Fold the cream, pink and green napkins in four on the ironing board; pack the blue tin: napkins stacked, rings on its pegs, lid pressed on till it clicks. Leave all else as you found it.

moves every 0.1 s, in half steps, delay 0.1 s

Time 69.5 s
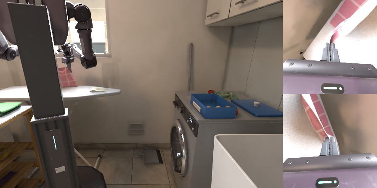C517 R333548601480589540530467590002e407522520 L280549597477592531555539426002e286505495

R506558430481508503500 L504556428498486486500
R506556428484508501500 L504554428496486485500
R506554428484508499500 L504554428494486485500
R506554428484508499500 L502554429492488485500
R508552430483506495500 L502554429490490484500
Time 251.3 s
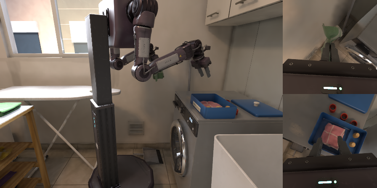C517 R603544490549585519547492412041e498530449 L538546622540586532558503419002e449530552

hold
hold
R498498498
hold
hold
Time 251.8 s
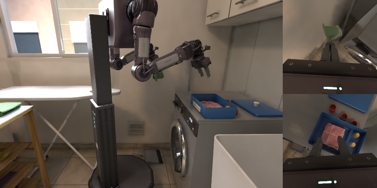C517 R603544490549585519547492412041e498530449 L538546621540586532558503419002e449530552

hold
hold
B499499497
B494494486
B487487469
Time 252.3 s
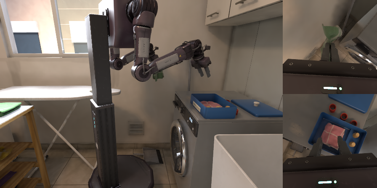C517 R603544490549585519547492412041e498530449 L538546621540586532558503418002e449530551

B480481453
L496492485 B475477442
B473475438
B475476441
B479480450
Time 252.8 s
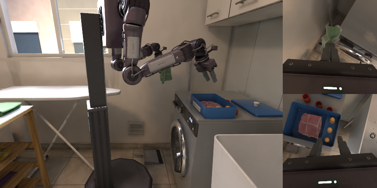C517 R596544449552585510531492405041e484530429 L555546590545586524542503409002e455530538

B485486464
B493493482
B503498490
B513499481
R504502501500500500500 B522497463
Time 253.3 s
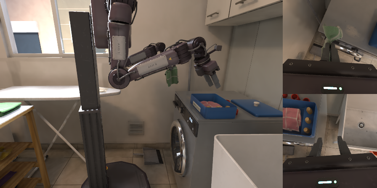C517 R587544425553585504519492402041e475530417 L564545569548586519531503405002e459530529

B529495448
B533493439
R499502492 B534492437
B532492441
B526494451
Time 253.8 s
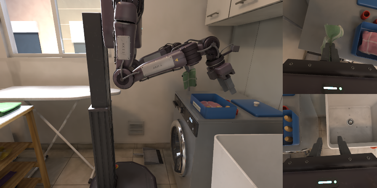C517 R593544399552585493500492400041e481530414 L598546546550586509512503401002e486530527

B518496466
B508499485
hold
hold
R497496504
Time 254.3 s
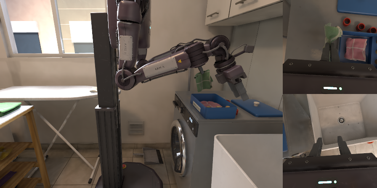C517 R593544384551585488490492401041e482530412 L613546529551586504502503400002e500530522

hold
hold
hold
hold
hold
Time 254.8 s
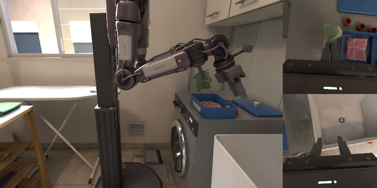C517 R593544385551585488490492401041e483530411 L613546530551586504502503400002e500530522

hold
hold
hold
hold
hold
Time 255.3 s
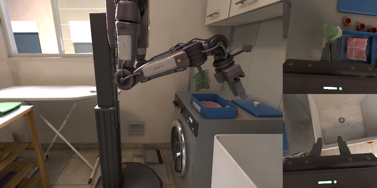C517 R593544385551585488490492401041e483530411 L613546530551586504502503400002e500530522

R498498500 L498498500
hold
hold
hold
hold
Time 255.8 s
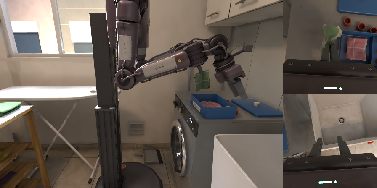C517 R593544385551585488490492401041e483530411 L613546530551586504502503400002e500530522

hold
hold
hold
hold
hold
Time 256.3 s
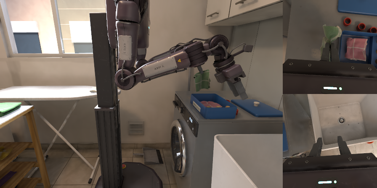C517 R593544385551585488490492401041e483530411 L613546530551586504502503400002e500530522

hold
hold
hold
hold
hold
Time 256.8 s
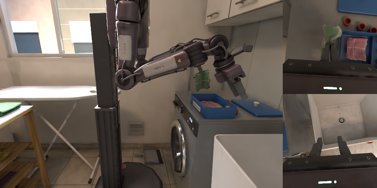C517 R593544385551585488490492401041e483530411 L613546530551586504502503400002e500530522

hold
hold
hold
hold
hold
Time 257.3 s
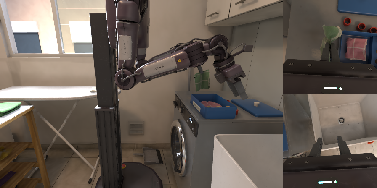C517 R593544385551585488490492401041e483530411 L613546530551586504502503400002e500530522

hold
L498504463496502501500
L498512425491504503500
L498520415491504505500
L498528425491504507500
L499548445496502512500
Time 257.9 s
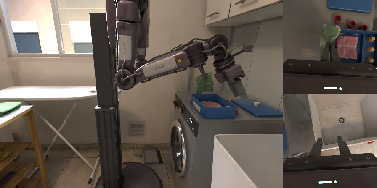C517 R593544385551585488490492401041e483530411 L613549515549587498500498400002e500530523

L500568464505502519500
L498576473513500531500
L497574471517496541500
L497568467522494548500
L496560463524494551500
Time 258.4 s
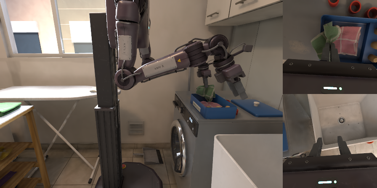C517 R593544385551585488490492401041e483530411 L613569505522597507501507400002e512528527

L495552457516496535500
L496550453507498517500
L494548452
L495544455
L497540457
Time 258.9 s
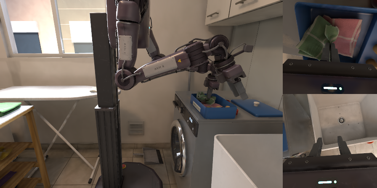C517 R593544385551585488490492401041e482530411 L613583492499598517501517402002e530522519

L499536459
L498534461
L499528467500502500524
L497514481
hold
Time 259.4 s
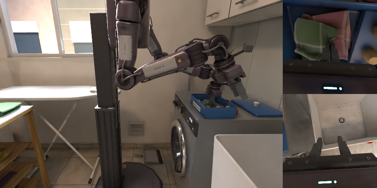C517 R593544385551585488490492401041e483530411 L614593482499598518500518402002e534520512

hold
L498498502
hold
hold
hold
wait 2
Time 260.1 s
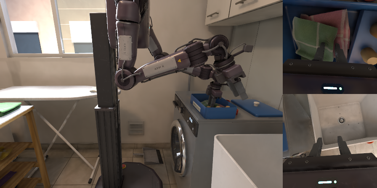C517 R593544385551585488490492401041e483530411 L614593482500598517500517402026e534519512

hold
L497498504
hold
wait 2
L498472500
L498446498498500500516
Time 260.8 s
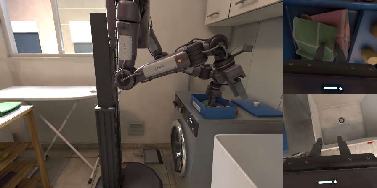C517 R593544385551585488490492401041e483530411 L614592482500598517500517402026e534519512

L498448514490500498500
L498464536482498499534
L498488550478498500500
L500510549480500501500
L499534532488500502500
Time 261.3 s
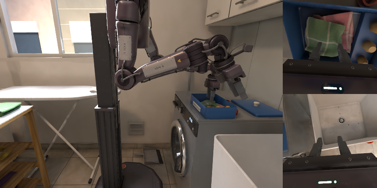C517 R593544385551585488490492401041e483530411 L614583489500600504501504400049e528523515

L498548512
L498554502
L498544500500500498500
L498494500
L498440502
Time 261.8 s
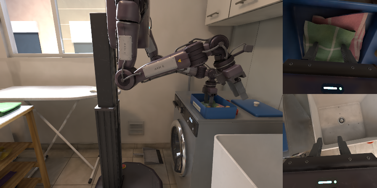C517 R593544385551585488490492401041e483530411 L614595492500600500500500400060e527523514

L498414502
R497498506500498500500 L497412504
R493502519498490502500 L496420510501502496500
R487508540494480501503 L494432521501502492500
R480514570489464502500 L489446539502502486500
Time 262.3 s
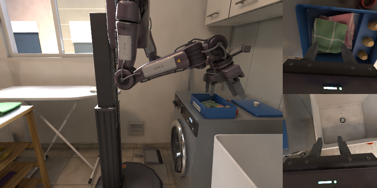C517 R592545387551585490495491401041e482530412 L613573493503600500500500400060e524524515

R472518593485452504506 L487456551501502480500
R468518604485446504500 L487462555502504478500
R468522604485444506508 L489460555502504478500
R471522603485446506500 L491460553502504478500
R471522601485446506500 L491462553504502478500
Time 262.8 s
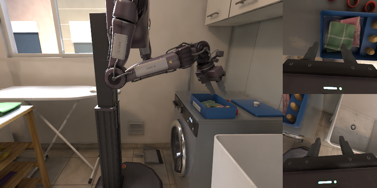C517 R584550413550586502541478411049e472529409 L610561507522598501497502400060e513528522

R471522601487446504500 L489462553504502478500
R471522601487446504505 L487460553502504478500
R469522602485446506500 L487458553502504476500
R467522602485446506500 L487458553502504476500
R467520600485446504500 L489460553502502478500
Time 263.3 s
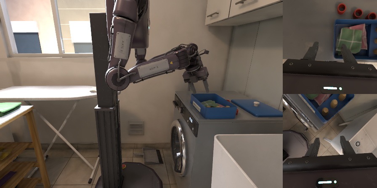C517 R576556441542590513579470447054e474528399 L608550521542591503495506400060e500530525

R470520592487450504500 L490462549501502480500
R482512556493468503500 L493476529502502488500
R493502519498488502503
hold
hold
